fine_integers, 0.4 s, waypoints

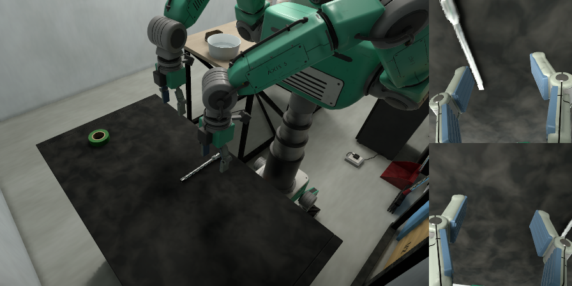R 500 -176 1026, 0 0 -100, 0 100 0, 68. L 530 42 987, 1 0 -100, 1 100 0, 61. Base. Camera 862 370 1510, -50 -50 -70, -73 68 4
49959,-17627,102579,7,-31389,67,6763,52963,4159,98678,142,31355,-25,6137,0,0,0

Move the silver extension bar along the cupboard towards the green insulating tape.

50021,-8707,99163,7,-31457,0,4557,54524,13989,101732,145,31470,33,11597,-4,10,-3
